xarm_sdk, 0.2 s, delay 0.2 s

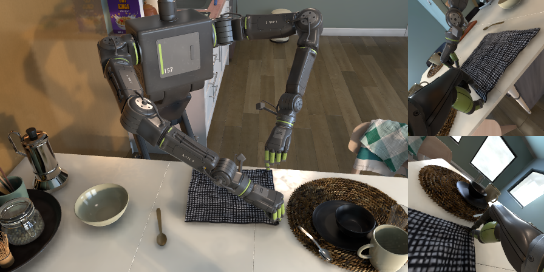R 659 48 25, 23 21 -95, 68 66 31, 0, tips 14 39 125, 16 53 126, 6 45 62, -10 43 56, -22 42 51. L 464 166 45, 6 -8 -99, -57 82 -10, 15, tips 15 -26 124, 15 -68 126, 6 -44 74, -10 -40 66, -21 -39 59. Camera 1182 -426 814, -74 35 -58, 45 89 -4
right.set_servo_cartesian([659.0, 47.9, 25.3, 161.8, 0.3, 133.9])
right.set_gripper_position(0)
right.move_thumb(13.6, 39.0, 125.1)
right.move_index(16.4, 52.9, 126.0)
right.move_middle(6.4, 45.3, 62.5)
right.move_ring(-10.0, 43.1, 55.8)
right.move_little(-21.8, 41.9, 51.0)
left.set_servo_cartesian([464.1, 165.7, 45.1, -174.0, 0.2, -145.1])
left.set_gripper_position(132)
left.move_thumb(15.0, -25.9, 124.4)
left.move_index(15.3, -68.1, 125.8)
left.move_middle(6.4, -43.5, 74.0)
left.move_ring(-9.7, -40.2, 65.7)
left.move_little(-21.0, -38.7, 59.3)

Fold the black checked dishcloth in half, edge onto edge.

right.set_servo_cartesian([659.0, 47.5, 25.1, 161.8, 0.3, 133.9])
right.set_gripper_position(3)
right.move_thumb(20.0, 78.9, 103.6)
right.move_index(25.0, 13.8, 102.5)
right.move_middle(6.4, 44.5, 63.1)
right.move_ring(-10.2, 43.4, 55.6)
right.move_little(-21.2, 41.0, 51.3)
left.set_servo_cartesian([461.4, 167.0, 31.5, -174.0, 0.1, -145.6])
left.set_gripper_position(129)
left.move_thumb(14.8, -25.7, 124.5)
left.move_index(15.2, -67.7, 125.8)
left.move_middle(6.4, -43.6, 74.2)
left.move_ring(-9.8, -40.2, 65.5)
left.move_little(-21.2, -38.9, 58.7)
